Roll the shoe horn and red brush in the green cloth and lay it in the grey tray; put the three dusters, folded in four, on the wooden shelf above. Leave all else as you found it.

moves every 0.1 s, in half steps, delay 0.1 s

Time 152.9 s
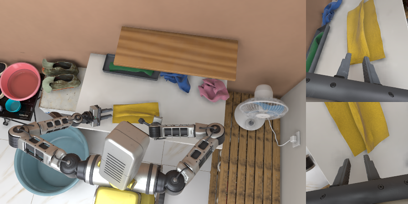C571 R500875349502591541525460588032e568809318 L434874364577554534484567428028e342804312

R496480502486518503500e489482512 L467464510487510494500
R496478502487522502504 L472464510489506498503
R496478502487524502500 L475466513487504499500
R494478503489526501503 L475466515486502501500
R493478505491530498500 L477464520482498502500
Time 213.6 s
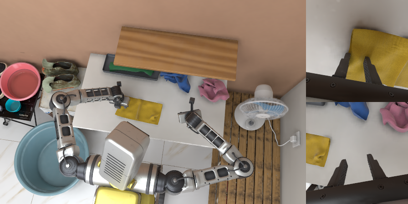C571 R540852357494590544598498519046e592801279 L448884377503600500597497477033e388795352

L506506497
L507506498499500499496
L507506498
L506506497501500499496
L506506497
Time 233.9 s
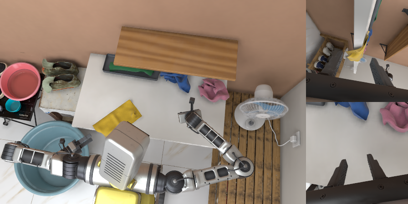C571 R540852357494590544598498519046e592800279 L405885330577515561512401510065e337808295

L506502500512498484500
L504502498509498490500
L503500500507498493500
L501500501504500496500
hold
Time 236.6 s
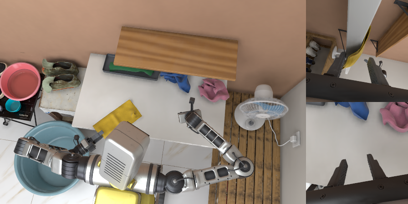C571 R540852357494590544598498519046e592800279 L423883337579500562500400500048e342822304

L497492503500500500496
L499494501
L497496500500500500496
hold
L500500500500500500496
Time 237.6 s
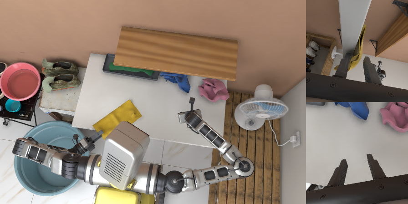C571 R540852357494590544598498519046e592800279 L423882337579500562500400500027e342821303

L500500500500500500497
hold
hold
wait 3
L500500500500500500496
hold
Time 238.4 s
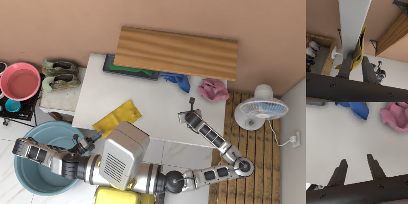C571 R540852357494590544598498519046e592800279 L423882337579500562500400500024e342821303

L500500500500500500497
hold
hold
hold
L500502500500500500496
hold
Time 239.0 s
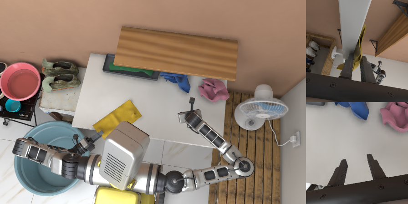C571 R540852357494590544598498519046e592800279 L423882337579500562500400500013e342821303

L503500500500500500497
Le503500508
hold
hold
hold
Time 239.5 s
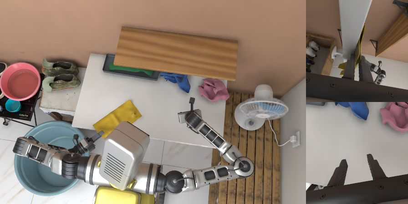C571 R540852357494590544598498519046e592800279 L423882337579500562500400500011e342821304

L500500500500500500497
hold
L500500500500500500504
L500500500500500500497
hold
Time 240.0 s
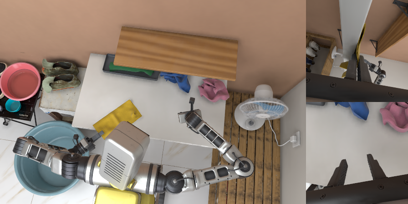C571 R540852357494590544598498519046e592800279 L423882337579500562500400500005e342821304

hold
L500502500500500500506
L500502500500500500506
hold
hold
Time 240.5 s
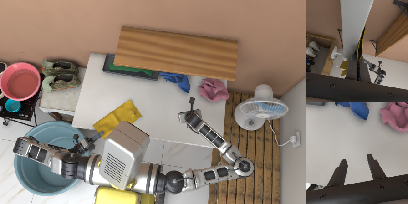C571 R540852357494590544598498519046e592800279 L423882337579500562500400500003e342821305

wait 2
L501496501
L503494503499500501500
L507488507497500503500
L512482511496500504500
L518472513495500506500
L522466517493500510500
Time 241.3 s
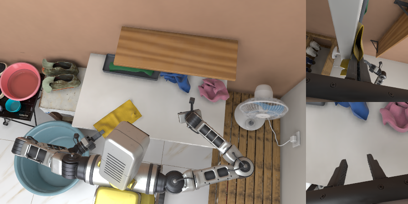C571 R540852357494590544598498519046e592800279 L425880338579503562502400502003e341819304

L528462520493500510500
L532458524492500509500
L534458525492500509500
L535458527492500509500
L537460528493502507500
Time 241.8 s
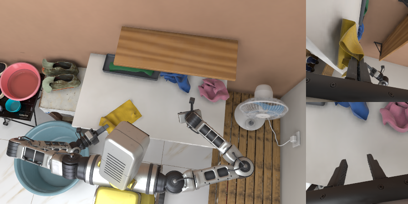C571 R540852357494590544598498519046e592800279 L432870344578514561511401509003e339812301

L538460527496502507500
L539464525496502507500
L538468524495500506500
L532472521496500504500
L525478517497502503500
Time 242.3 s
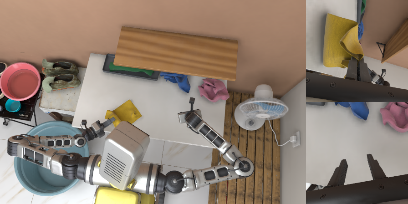C571 R540852357494590544598498519046e592800279 L443860351577522560517402513003e340811304

L518484513
L510490509
L506496505
hold
hold
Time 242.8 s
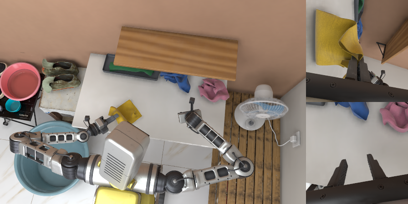C571 R540852357494590544598498519046e592800279 L447856354578524559519403514003e341811308

hold
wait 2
L501500499499502501500
L504500498499506501500
L508498500499512501500
L511498499499518501500
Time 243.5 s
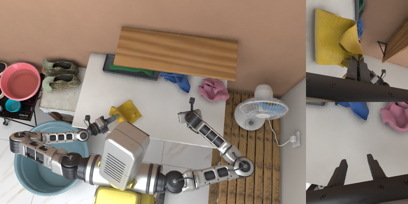C571 R540852357494590544598498519046e592800279 L448856354579524556520403514003e341811308

L518496498500522500500
L522492496500526500500
L521492498500524500500
L517492499500520500500e506498514
L518490498500516500500e508496518
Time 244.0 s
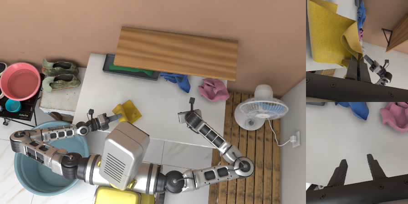C571 R540851357494590544598498519046e592800279 L453854354590525537523403510003e342811310

L523486499500518500500e510486528
L525482499500520500500
L527476500500520500500
L530474500500516500500
L530470500500512500500
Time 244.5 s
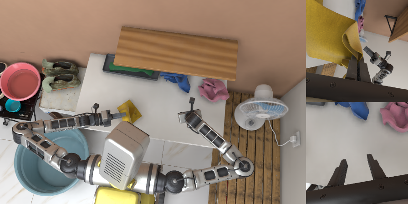C571 R540852357494590544598498519046e592800279 L459849354594525523524403506003e345806318

L530470500500510500500
L530466503
L530462506500502500500
L535448513499500504500
L541434524498496509500
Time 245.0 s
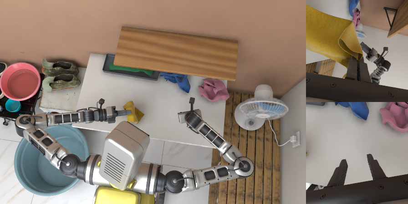C571 R540852357494590544598498519046e592800279 L467840355595525518525403505003e350801325

L537428531498494511500
L530428533498492511500
L517436532498490511500e523448516
L508446527498488511500e513462506
L504454525498486509500e507478504
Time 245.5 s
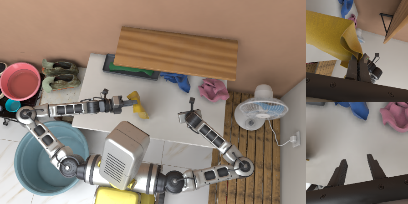C571 R540852357494590544598498519046e592800279 L475822363591535523534407509003e356789332

L501460525499484507500
L500464524499480504500
L501464523501478501500
L500468521503476500500
L500468521501476499500
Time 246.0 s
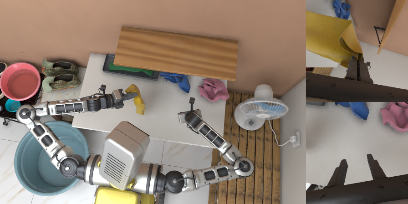C571 R540852357494590544598498519046e592800279 L475811369582540540536408516003e359786334

L499468518501474499500
L499468518503474497500
L499468518503474494500
L498468517503476494500
L497466516503476494500
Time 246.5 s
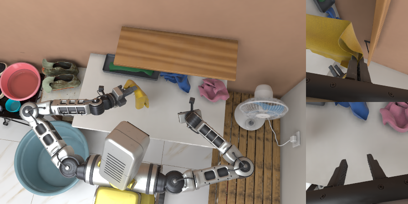C571 R540852357494590544598498519046e592800279 L475803374573536558529407522003e362786337

L498464514501478496500
L498462514501478499500
L496462513501478499500
L496460513501478499500
L495460514501480499500
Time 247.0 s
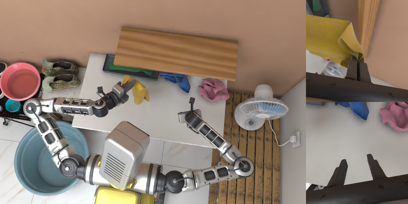C571 R540852357494590544598498519046e592800279 L474792378559533573521406526003e370779341

L494458513501480499500
L495458512503480497500e524464500
L495456512503478497500e526464502
L492458512501478499500e526468502
L492456512504478498500e526470502
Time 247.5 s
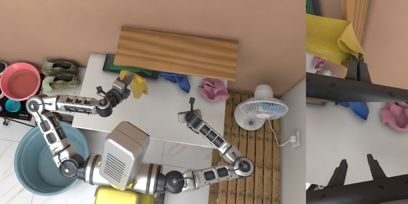C571 R540851357494590544598498519046e592800279 L472781381544531584514405528003e376771341

L491456510504480498500e525470499
L491454510504480498500e525468496
L489454509504478498500
L490456508506480500500
L492458506506482500500
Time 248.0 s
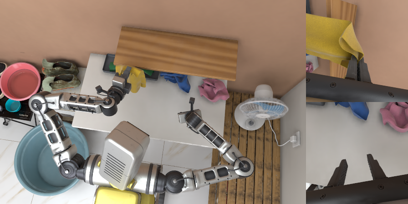C571 R540852357494590544598498519046e592800279 L470770384529527592508404526003e382764341

L492466506504484498500
L493474505504488498500
L494480503503492500500
L497488503503494500500
L499494501
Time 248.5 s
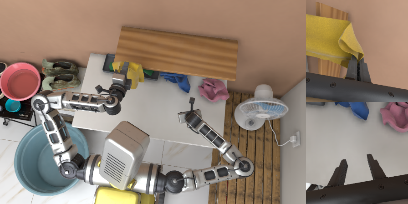C571 R540852357494590544598498519046e592800279 L468762385518524595505403523003e387759340

hold
hold
hold
hold
hold
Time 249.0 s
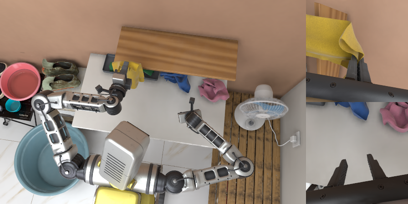C571 R540852357494590544598498519046e592800279 L468762385518524596504403523003e387759340

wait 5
L501504501497500500500
L501510501
L502518504497498500500
L502526510496498502500
L502534515493498502500
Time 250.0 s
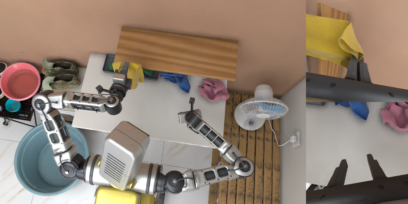C571 R540852357494590544598498519046e592800279 L468764386517525595504403525003e387759340

L502540518492498500500
L504544522492498500500
L504546528490498502500
L504544531487498502500e506512508
L506538532487498502500
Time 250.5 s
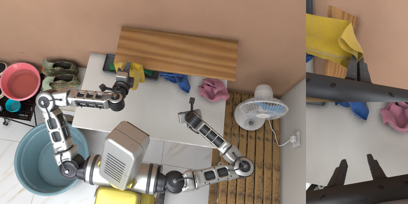C571 R540852357494590544598498519046e592800279 L469775391515533593505406532003e389764343

L507536536487500502500
L508536542487500502500
L506534546487500502500
L508530548487500502500
L508522548487500502500
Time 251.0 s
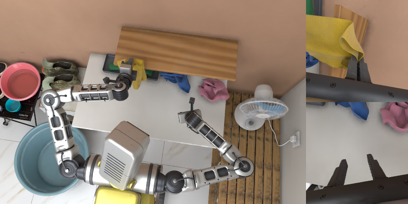C571 R540852357494590544598498519046e592800279 L471785402513544589507410543003e392768346

L506512546490500502500
L506504546494500500500
L506502544496500499500
L506500544497500500500
L506498541497500500500
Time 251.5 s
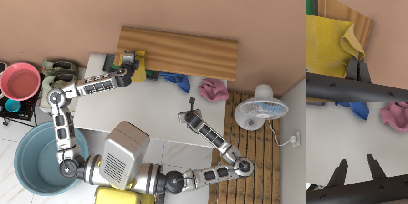C571 R540852357494590544598498519046e592800279 L473788415513551585507414551003e397771349

L506500541497500500500
L506500541
L506500541499500501500e526498502
L506500538
L506498535
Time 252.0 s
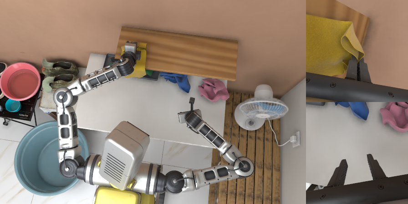C571 R540852357494590544598498519046e592800279 L474788426513554583508416553003e403772350

L506500532499500499500
L504500525
L504500520
L502500513
L500500508
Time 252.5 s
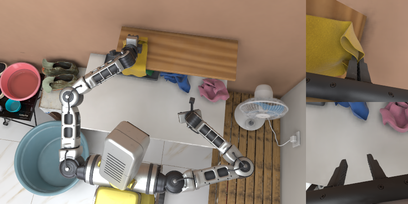C571 R540852357494590544598498519046e592800279 L476788434513554583508416554003e409774351

hold
hold
hold
hold
hold
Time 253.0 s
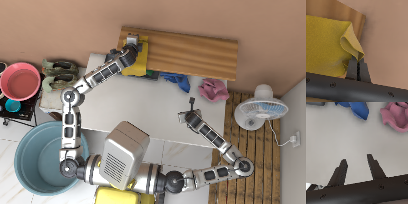C571 R540852357494590544598498519046e592800279 L476788435513554583508416554003e410774351

hold
hold
hold
hold
hold
